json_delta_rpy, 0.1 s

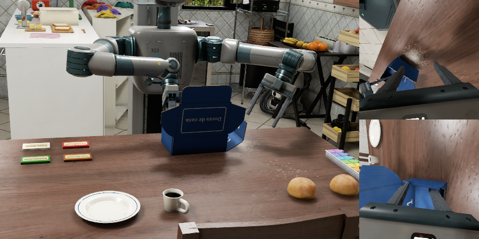R 591 -96 66, 57 -8 -82, -81 12 -57, 68. L 595 267 107, 14 -49 -86, 66 70 -29, 100. Base. Camera 2174 -562 672, -90 28 -32, 28 96 5

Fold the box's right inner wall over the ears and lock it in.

{"right": {"grip": 0.51}, "left": {"position": {"x": 0.2, "y": -0.3, "z": -1.9}, "rotation": {"roll": -0.1, "pitch": 0.0, "yaw": 0.1}}}
